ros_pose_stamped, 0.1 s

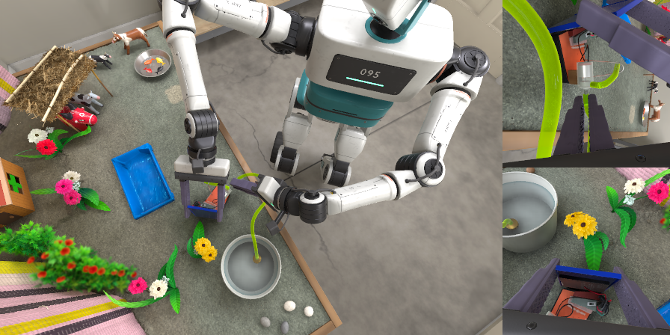R 588 -331 81, 63 12 -77, 17 -99 -1, 79. L 471 -274 54, -20 -80 -56, -9 -56 83, 8. Camera 693 -171 782, -36 -10 -93, -27 96 1
right_pose: {position: {x: 0.5877, y: -0.3313, z: 0.0811}, orientation: {x: -0.936, y: -0.076, z: -0.341, w: 0.034}}
right_gripper: {position: 0.0789}
left_pose: {position: {x: 0.4707, y: -0.2739, z: 0.0543}, orientation: {x: 0.880, y: -0.088, z: -0.066, w: 0.462}}
left_gripper: {position: 0.0077}

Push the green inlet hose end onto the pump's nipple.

right_pose: {position: {x: 0.5861, y: -0.3304, z: 0.0799}, orientation: {x: -0.937, y: -0.075, z: -0.340, w: 0.036}}
right_gripper: {position: 0.0599}
left_pose: {position: {x: 0.4681, y: -0.2728, z: 0.0548}, orientation: {x: 0.879, y: -0.085, z: -0.062, w: 0.464}}
left_gripper: {position: 0.0003}
